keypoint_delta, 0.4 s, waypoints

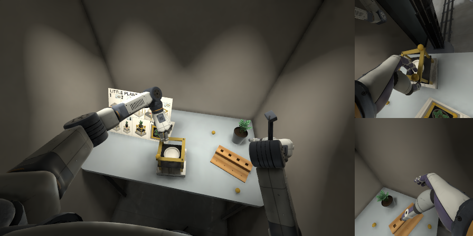R 351 488 310, 6 76 64, 100 0 -10, 96, tips 15 -12 123, 21 106 124, 4 106 125, -13 107 122, -28 104 102. L -83 640 442, -1 100 0, -48 0 88, 32, tips 15 -23 124, 24 -70 125, 7 -69 125, -9 -40 61, -21 -38 59. Base. Camera 1649, 0 75 66, 100 0 0

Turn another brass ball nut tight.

R501501499498498501499498503t500500500i500500500r500500500 L499499498481501468523501536t500499500i500500500m500500500r499500503l502500499 B499500500
